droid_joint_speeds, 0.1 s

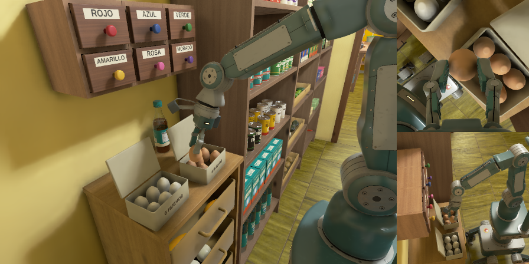R joints -13 1 118 19 47 126, 428 143 122, 20 29 -94, 83 -56 0, 31. Camera 61 568 429, 58 -70 -42, -78 -62 -4

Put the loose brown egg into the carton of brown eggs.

[0.28, -0.15, 0.17, -0.11, -0.13, 0.47, 0.60]
